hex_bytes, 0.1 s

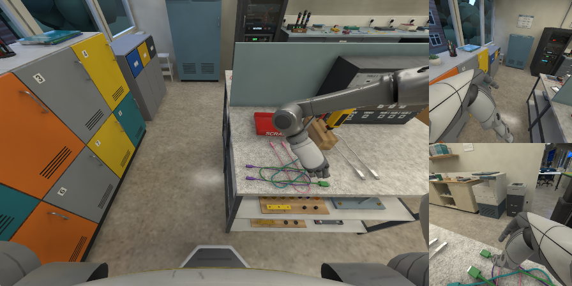R 378 446 276, 59 81 5, 9 0 -100, 20, tips 14 26 134, 16 76 135, 7 47 80, -11 43 72. L -421 43 284, 56 77 32, 50 0 -86, 74, tips 9 10 133, 17 -112 134, 6 -47 80, -11 -43 72. Base. Head 0 48. Camera 1411, 0 74 67, 100 0 0

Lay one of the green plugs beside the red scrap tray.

7A98198607D77FA831CF880080080080080080080080080080080080080780580280080080049D800800800800800800800800800800800800800800800800800
